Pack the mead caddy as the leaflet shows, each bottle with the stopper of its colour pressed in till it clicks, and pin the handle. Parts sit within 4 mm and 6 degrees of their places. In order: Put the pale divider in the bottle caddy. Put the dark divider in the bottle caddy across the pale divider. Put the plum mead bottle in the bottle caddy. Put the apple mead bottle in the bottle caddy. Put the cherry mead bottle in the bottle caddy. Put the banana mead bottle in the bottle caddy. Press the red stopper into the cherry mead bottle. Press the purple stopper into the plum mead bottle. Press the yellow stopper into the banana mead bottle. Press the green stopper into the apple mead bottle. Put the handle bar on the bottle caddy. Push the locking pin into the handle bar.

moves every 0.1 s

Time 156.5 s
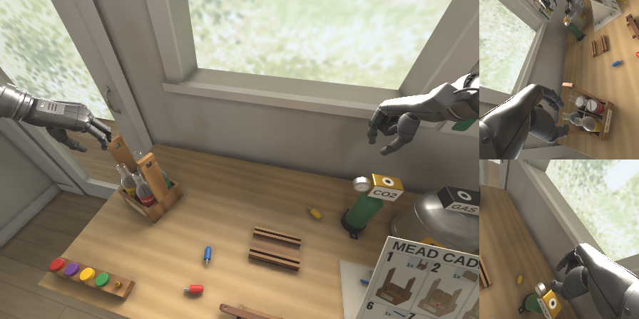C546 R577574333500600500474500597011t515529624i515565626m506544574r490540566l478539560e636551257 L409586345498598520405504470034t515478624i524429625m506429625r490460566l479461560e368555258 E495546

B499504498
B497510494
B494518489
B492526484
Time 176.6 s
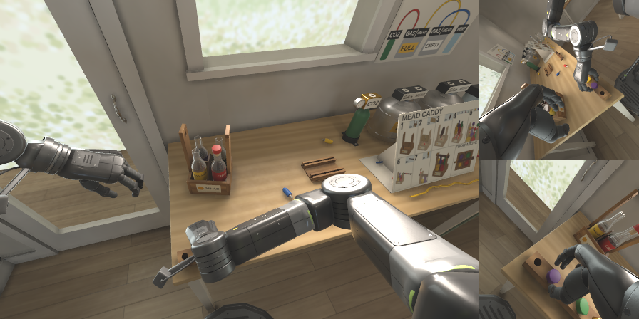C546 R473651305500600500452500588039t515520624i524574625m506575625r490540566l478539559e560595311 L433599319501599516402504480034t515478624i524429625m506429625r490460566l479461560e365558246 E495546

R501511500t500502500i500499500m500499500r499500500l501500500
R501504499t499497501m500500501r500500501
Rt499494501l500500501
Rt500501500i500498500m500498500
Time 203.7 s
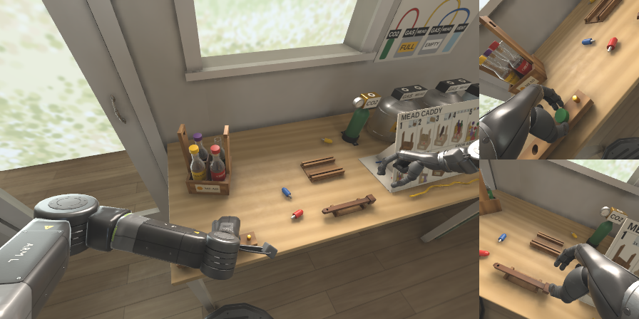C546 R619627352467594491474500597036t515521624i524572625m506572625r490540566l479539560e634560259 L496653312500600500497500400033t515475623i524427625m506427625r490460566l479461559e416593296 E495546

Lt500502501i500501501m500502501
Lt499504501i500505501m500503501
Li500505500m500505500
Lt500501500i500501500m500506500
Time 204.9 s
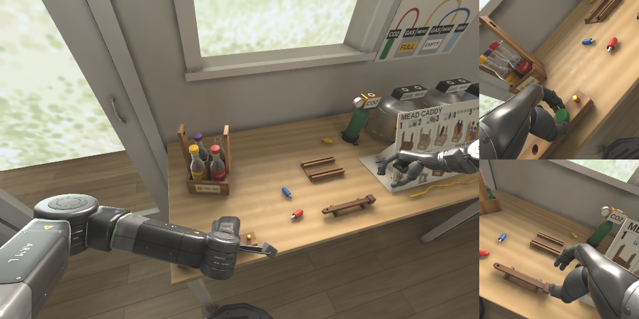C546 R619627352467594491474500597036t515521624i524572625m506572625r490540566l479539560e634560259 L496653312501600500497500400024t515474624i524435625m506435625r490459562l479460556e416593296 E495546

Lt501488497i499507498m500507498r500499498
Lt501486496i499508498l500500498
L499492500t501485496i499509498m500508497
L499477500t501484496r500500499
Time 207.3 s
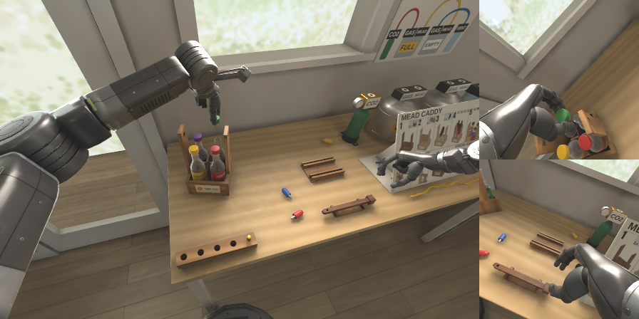C546 R619627351467594491474500597036t515521624i524572625m506572625r490540566l479539560e634560259 L481591383500600499503499400022t515473624i524436625m506436625r490457556l478458550e421555308 E495546

L498540510
L499531501t502480494m500509496
L499518499
L499508498t502478493m500510496
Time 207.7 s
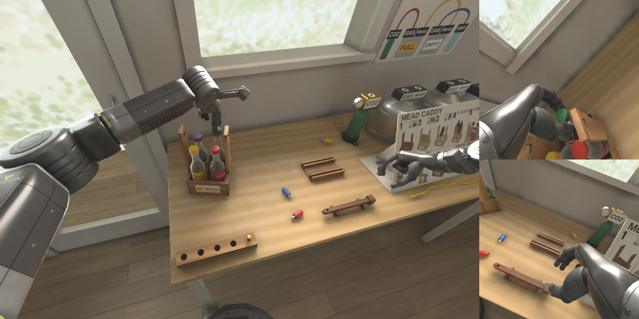C546 R619627351467594491474500597036t515521624i524572625m506572625r490540566l479539560e634560259 L481604386500600500504500400022t515473624i524435625m506436625r490457556l478458550e422562308 E495546

hold
hold
hold
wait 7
L499504498500500498500
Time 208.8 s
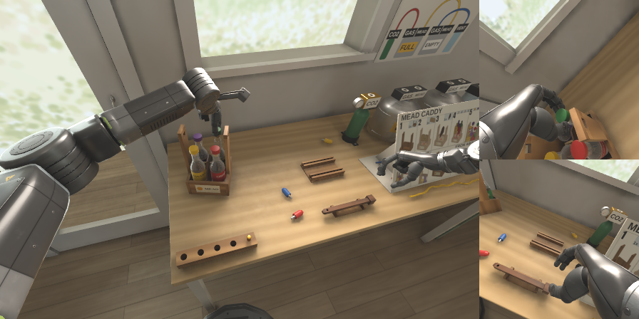C546 R619627351467594491474500597036t515521624i524572625m506572625r490540566l479539560e634560259 L481605386500600500504500400022t515473624i524435625m507436625r490457556l478458550e422563308 E495546

L499509498499500497500
L498511499e500503500
L498509499
L499505499
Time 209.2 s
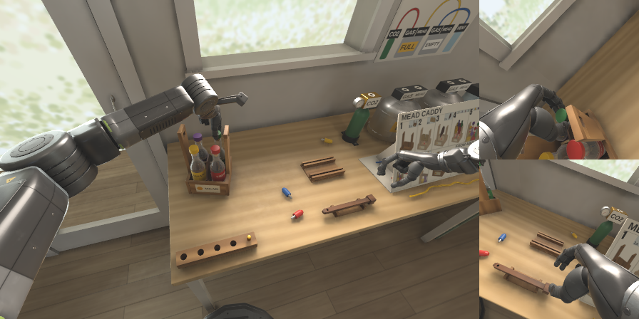C546 R619627351467594491474500597036t515521624i524572625m506572625r490540566l479539560e634560259 L481609386503600499504499400022t515473624i524435625m507436625r490457556l478458550e421564308 E495546

hold
hold
hold
L499505499
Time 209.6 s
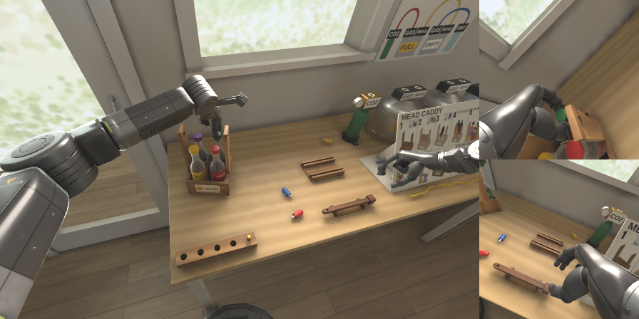C546 R619627351467594491474500597036t515521624i524572625m506572625r490540566l479539560e634560259 L481609386503600499504499400022t515473624i524435625m507436625r490457556l478458550e421564308 E495546

L499510499
L499514498
L499512499
L498512498
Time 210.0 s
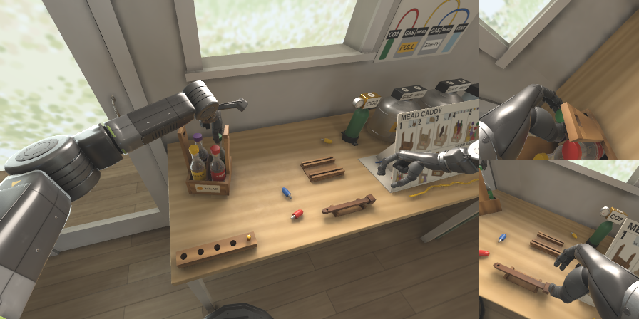C546 R619627352467594491474500597036t515521624i524572625m506572625r490540566l479539560e634560260 L481612386503600500504500400022t515473624i524436625m507436625r490457556l478458550e421566308 E495546

hold
L498511499t502474491i498512496m499512495
Lt503473490i498513496m499513495
Lt503472490i498514496
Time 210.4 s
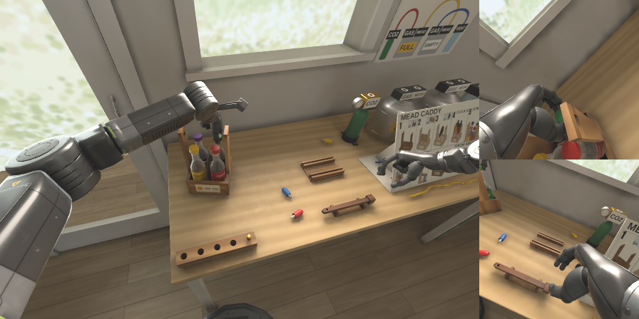C546 R619627352467594492474500597036t515521624i524572625m506572625r490540566l479539560e634560260 L481612387503600500504500400022t515473624i523436625m506436624r490457556l478458550e421567308 E495546

L498507499t503471490i498515496
L498501499t503471489i498516495m500514494
L498499499t501485496i499508498m500507498
Lt500501500i499500500m500501500
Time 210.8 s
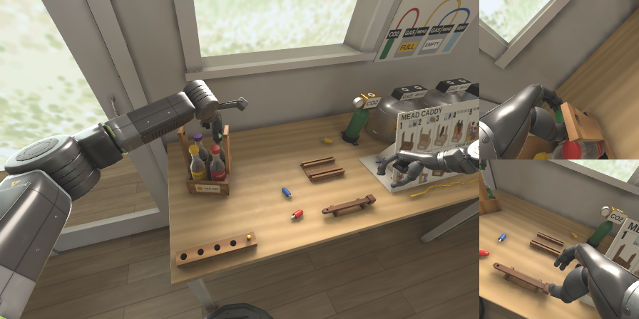C546 R619627351467594491474500597036t515521624i524572625m506572625r490540566l479539560e634560259 L481612386503600499504499400023t515473624i524435625m506436625r490457556l478458550e421566307 E495546

L498499499i499499500m499499500
Lt500501500i500498500m500498500
Lt500501500i500498500m500498500
Lt500502500i500497500m500497500
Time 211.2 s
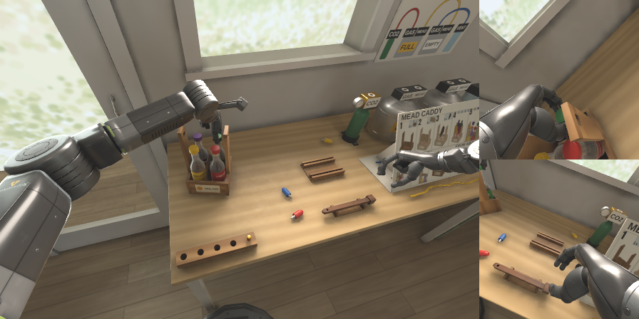C546 R619627351467594491474500597036t515521624i524572625m506572625r490540566l479539560e634560259 L481612386503600499504499400028t515476624i524433626m506434625r490457556l478458550e421566307 E495546

Lt500504500i500495500m500495500r500500503l501501503
Lt500503500m500495500r500501504l500501503
Lr500502507l501502506
Ll500501503
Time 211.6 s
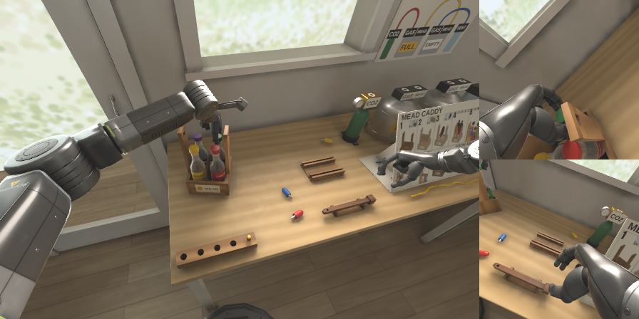C546 R619627351467594491474500597036t515521624i524572625m506572625r490540566l479539560e634560259 L481612386503600499504499400036t515479624i524428626m506428625r490459562l478460555e421566307 E495546

R499508499t500498500i500503500m500502500 L499492499m500499500r499499503
R499525499500499500500 L499480498r500500502l500500502
R499536499 L494474488503500500500r500500502
R499536499 L485477470508501500500e462493487
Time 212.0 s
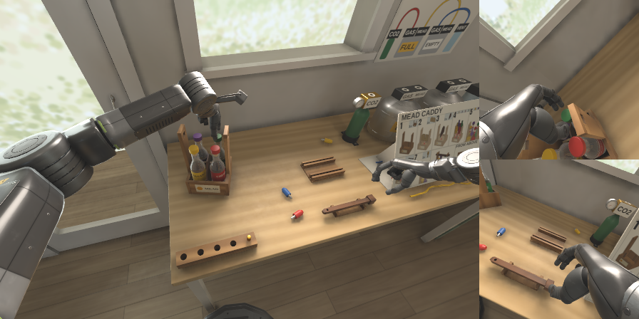C546 R619638351467594491473500596040t515519624i524575625m506574625r490540566l479539560e633564261 L479605383503600502504502400036t515479624i524428626m506428625r490459565l478461558e419564307 E495546

R498526499 L476485455513501500500r500501501l501500502
R497517498 L472489448515502500500r500501501
R498508498 L473491447515502501500
R500503499 L473492447515502501500
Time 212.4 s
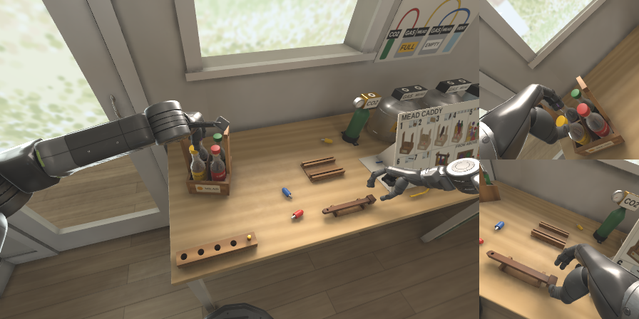C546 R619644351467594491473500596040t515519624i524575625m506574625r490540566l479539560e632567264 L470601366502598521501521402036t515479624i524428626m506428625r490460566l479461559e398565296 E495546

L473496451515502501500e459507465
L471502456516502501500e460508461
L470510466518502500500e465513458
L469519479518502500500
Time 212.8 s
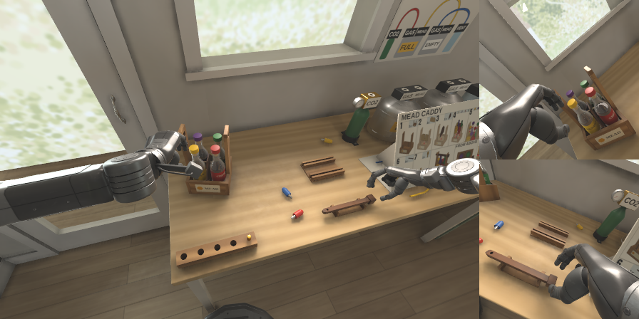C546 R619645352467594491473500596040t515519624i524575625m506574625r490540566l479539560e632568264 L459600350502590543499543410036t515479624i524428626m506428625r490460566l479461559e382569281 E495546

L473523490516502500500
L480522498512502501500
L489515501507501501500
L495507502
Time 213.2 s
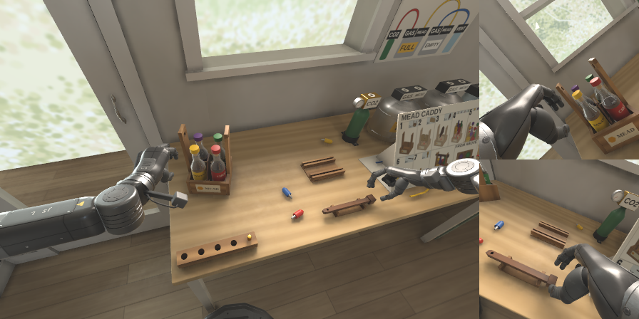C546 R620645352467594491473500596040t515519624i524575625m506574625r490540566l479539560e632568264 L451609349503581559496559419036t515479624i524428626m506428625r490460566l479461559e376575270 E495546

hold
hold
hold
hold
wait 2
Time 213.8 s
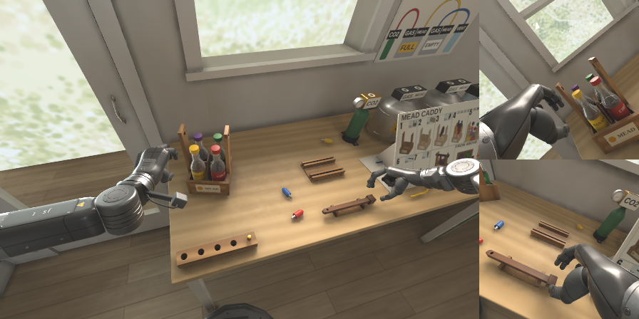C546 R620645352467594491473500596040t515519624i524575625m506574625r490540566l479539560e632568264 L451609349503581559496559419036t515479624i524428626m506428625r490460566l479461559e376575269 E495546

R500498500
hold
hold
hold
R497512498500501500500
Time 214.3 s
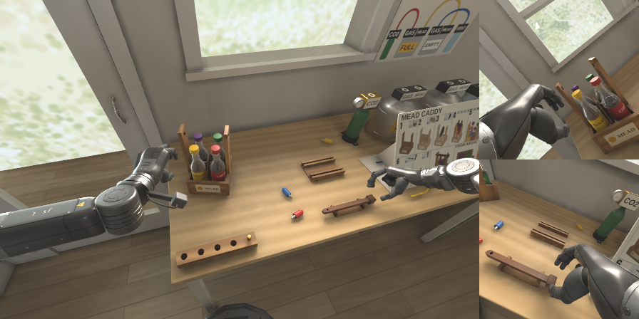C546 R620645352467594491473500596040t515519624i524575625m506574625r490540566l479539560e632568264 L451609349503581559496559419036t515479624i524428626m506428625r490460566l479461559e376575269 E495546

R496525497t500502500i499497500m500498500e496509507
R496530497t500505500r500500499
R499522500t500502500i500498500
R499513499t500505499i500497499m500497499
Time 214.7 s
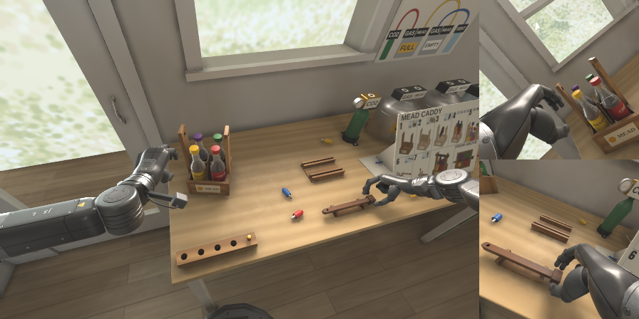C546 R619655351467594491474500597035t515523624i523572625m506572625r490540566l479539560e630572267 L451609349502581559496559419036t515479624i524428626m506428625r490460566l479461559e376576269 E495546

R499504499500500500500t500499500i501500500m500499500
Ri500501500
Rt500500501i500499500m500498500
Rt500504500i500496500m500495500
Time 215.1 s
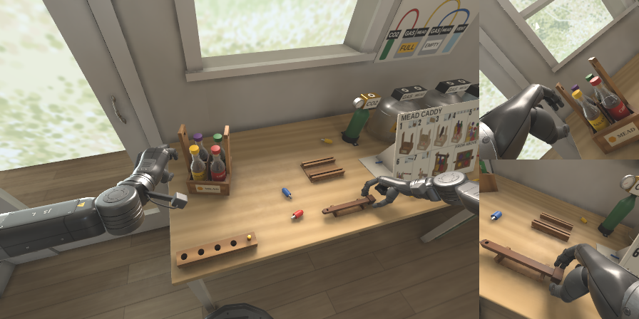C546 R619657351467594491474500597032t515523624i524571625m506570625r490540566l479539560e630573268 L451609349503581559496559419036t515479624i524428626m506428625r490460566l479461559e376575269 E495546

Rt500505500m500495500
Rt500505500i500496500m500495500
Rt500504500i500496500m500495500
Rt500499500i500496500m500499500
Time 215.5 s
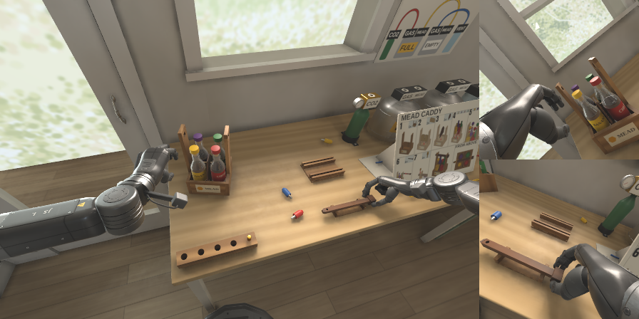C546 R619657351467594491474500597024t515527625i524566625m506565626r490540566l479539560e630573267 L451609349502581559496559419036t515479624i524428626m506428625r490460566l479461559e376576269 E495546

Ri500496501m500501500
Rt501509498i499498499m500496498
Rt501518495i499496498m499492497r500500498l500500497
Rt502523493i499493497m499490496r500500497l501500497
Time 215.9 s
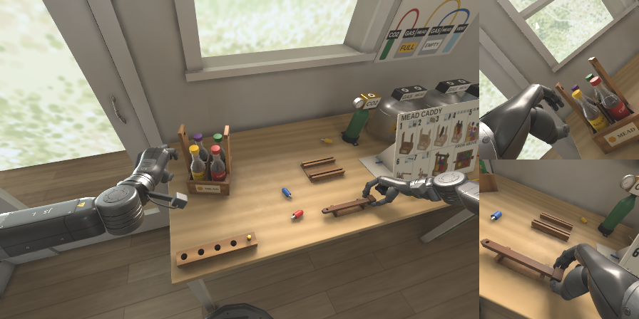C546 R619657351467594491474500597021t515529624i524565625m506565625r490540564l479539558e630573267 L451609349502581559496559419036t515479624i524428626m506428625r490460566l479461559e376576269 E495546

Rt502520494i499491497r500500497
Rm500489496r500500497l501501498
Rr500500497l500500498
Rt501519494r500500497l500500498
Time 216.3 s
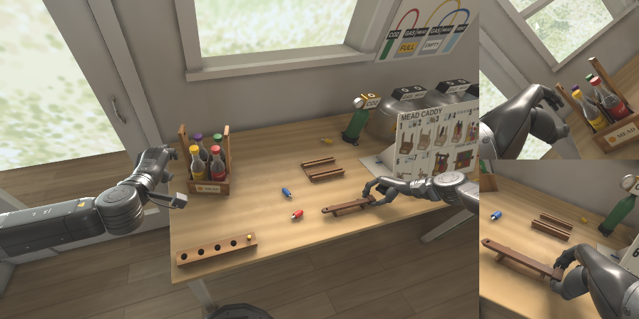C546 R619657351467594491474500597021t515529624i524565625m506564625r490540561l479539555e630573267 L451609349503581559496559419036t515479624i524428626m506428625r490460566l479461559e376575269 E495546

Rr500500497l500500498
hold
R499490500m499490496r500501498l500501498
R498476500
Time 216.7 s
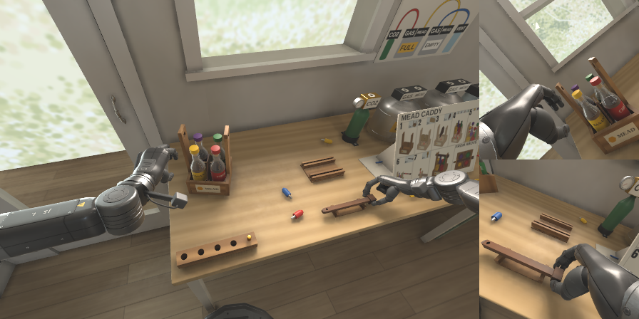C546 R619654351467594491474500597021t515529624i524565625m506564625r491540558l479540553e630573267 L451609349502581559496559419036t515479624i524428626m506428625r490460566l479461559e376575269 E495546

R489465502500501500500
R473463505500503500500r499501499l500501499
R460465508500505501500
R455467510500506501500
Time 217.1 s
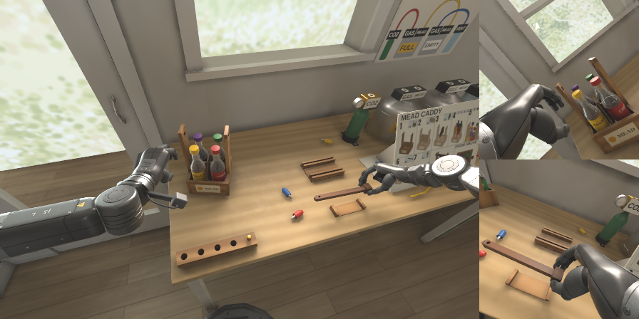C546 R608640354466594493479500598021t515529624i524565625m506564625r490541557l478541552e633565264 L451609349502581559496559419036t515479624i524428626m506428625r490460566l479461559e376575269 E495546

R453468511500506501500r500501499
R452469510500506501500
R453469510500506501500
R453469510500506501500
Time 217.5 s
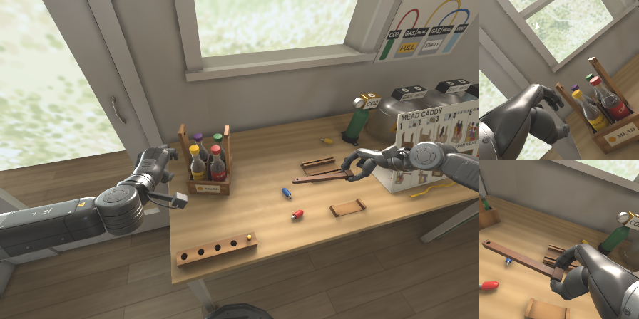C546 R591630358465594495486500599021t515529624i524565625m506564625r490542556l478541551e633562264 L451609349502581559496559419036t515479624i524428626m506428625r490460566l479461559e376576269 E495546

R452469510500506502500
R452469510500506502500e494497518
R453469510499506501500
R453468510499506501500
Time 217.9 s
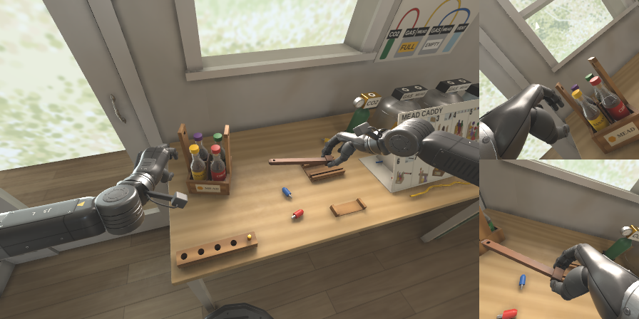C546 R570615363463593498495500600021t515529624i524565625m506564625r490542556l478541551e631561272 L451609349502581559496559419036t515479624i524428626m506428625r490460566l479461559e376575269 E495546

R453469510500506501500
R452470511500506501500
R455474514500505500500
R459481520500504500500
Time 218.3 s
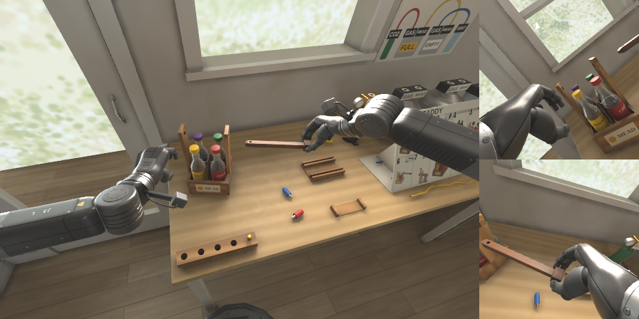C546 R553605367463593501502500600021t515529624i524565625m506564625r490542556l478541551e624562284 L451609349502581559496559419036t515479624i524428626m506428625r490460566l479461559e376575269 E495546

R467490522
R478496518
R489499511
R496499504
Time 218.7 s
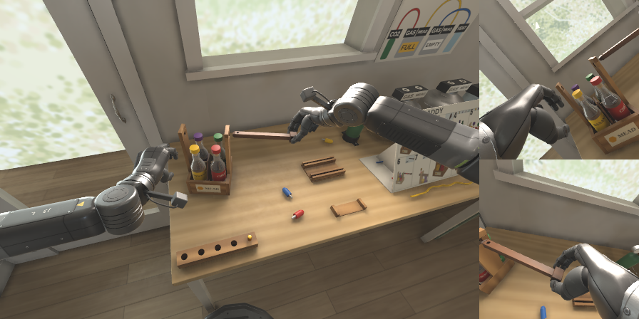C546 R543603375463593501504500600021t515529624i524565625m506564625r490542556l478541551e617563293 L451609349503581559496559419036t515479624i524428626m506428625r490460566l479461559e376575269 E495546

hold
hold
hold
hold
hold
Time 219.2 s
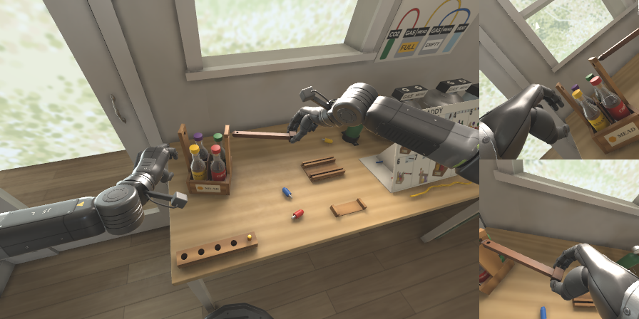C546 R543603375463593501504500600021t515529624i524565625m506564625r490542556l478541551e616563294 L451609349503581559496559419036t515479624i524428626m506428625r490460566l479461559e376575269 E495546

hold
hold
R500499499500501500500
R498499498
R494500497500500499500
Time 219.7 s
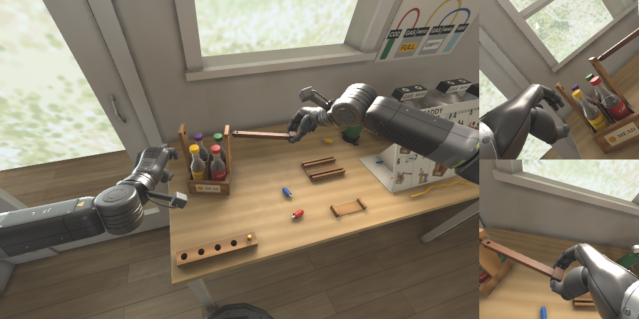C546 R543603375463593502505500600021t515529624i524565625m506564625r490542556l478541551e616563294 L451609349503581559496559419036t515479624i524428626m506428625r490460566l479461559e376575269 E495546

R491500497t500519494r500501499
R490500498501499499500
R491499499
R493499499
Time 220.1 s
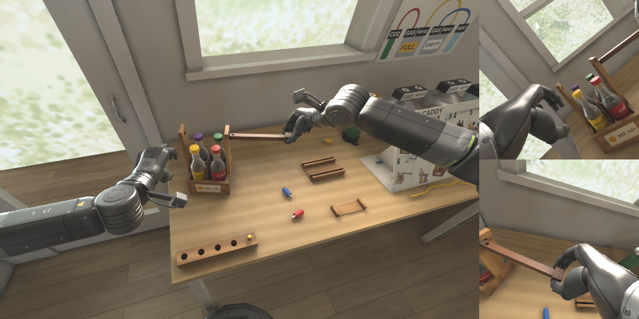C546 R539604375464593502504499600021t514529624i524565625m506564625r490543556l478541551e615563296 L451609349503581559496559419036t515479624i524428626m506428625r490460566l479461559e376575269 E495546

R494499499
hold
hold
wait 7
R501499499
